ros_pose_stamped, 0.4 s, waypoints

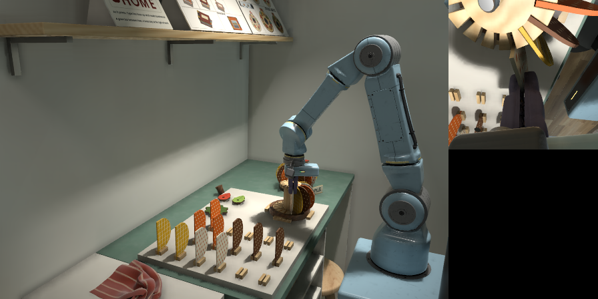R 393 -60 130, 1 0 -100, -92 -39 -1, 2. Base. Camera 47 1084 581, 45 -86 -26, -89 -46 0
pose: {position: {x: 0.3927, y: -0.0598, z: 0.1301}, orientation: {x: -0.833, y: 0.553, z: -0.002, w: 0.004}}
gripper: {position: 0.0018}
base: {forward: 0.0000, left: 0.0000, turn_left: 0.000}

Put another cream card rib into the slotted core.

pose: {position: {x: 0.3955, y: -0.0686, z: 0.1296}, orientation: {x: -0.833, y: 0.553, z: -0.002, w: 0.004}}
gripper: {position: 0.0000}
base: {forward: 0.0000, left: 0.0001, turn_left: 0.000}
